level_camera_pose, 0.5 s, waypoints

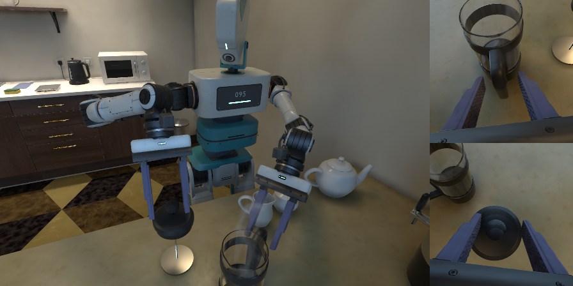R -97 379 393, 14 87 -48, -96 0 -27, 67. L 119 456 385, -39 73 -55, -82 0 58, 55. Camera 571, 1 46 89, 100 -2 0
R476595348514587452404500473067 L530614346461573445418500558055

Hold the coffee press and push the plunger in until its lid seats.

R477595350
